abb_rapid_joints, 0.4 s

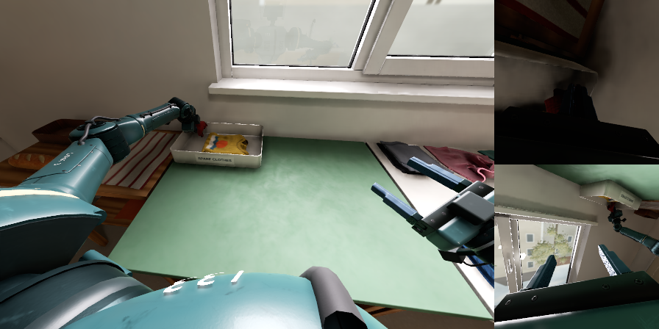R joints 15 80 -30 136 129 4 100, 431 -161 237, 68 73 0, -67 62 -42, 81. L joints 76 48 -80 43 65 -44 119, 689 545 68, 61 27 -74, 68 31 67, 11. Torso joints 320. Base. Head 22 42. Camera 107 31 475, 69 28 -67, 38 -93 0
T_ROB_R: MoveAbsJ [15.5,79.7,-30.1,136.2,128.6,4.4,99.5], vmax, fine, tool0;
T_ROB_R: g_MoveTo 80.7;
T_ROB_L: MoveAbsJ [75.7,47.6,-79.9,43.4,64.8,-43.9,118.8], vmax, fine, tool0;
T_ROB_L: g_MoveTo 10.9;
Set_torso [319.8];
Set_base [0.0,0.0,0.0];
Set_head [22.1,41.9];

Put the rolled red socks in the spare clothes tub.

T_ROB_R: MoveAbsJ [15.4,79.7,-30.0,136.2,128.5,4.4,99.6], vmax, fine, tool0;
T_ROB_L: MoveAbsJ [74.8,47.6,-79.8,43.6,64.4,-43.1,119.5], vmax, fine, tool0;
T_ROB_L: g_MoveTo 8.1;
Set_base [0.0,-0.1,0.0];
Set_head [22.0,42.0];
